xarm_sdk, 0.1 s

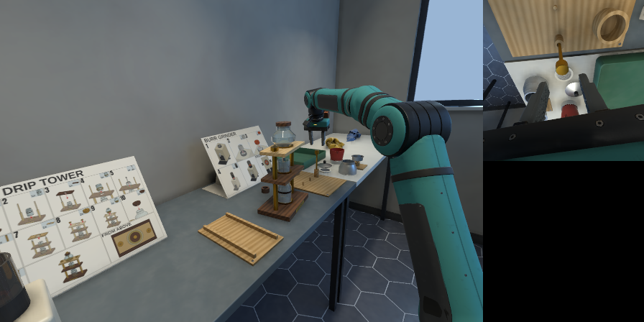R 556 -714 190, -1 -24 -97, 100 -3 0, 46. Camera 263 397 443, 54 -79 -29, -83 -55 -6
arm.set_servo_cartesian([555.5, -713.5, 190.4, 180.0, 13.9, 88.6])
arm.set_gripper_position(353)

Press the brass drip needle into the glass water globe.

arm.set_servo_cartesian([555.8, -713.4, 163.6, 180.0, 13.9, 88.6])
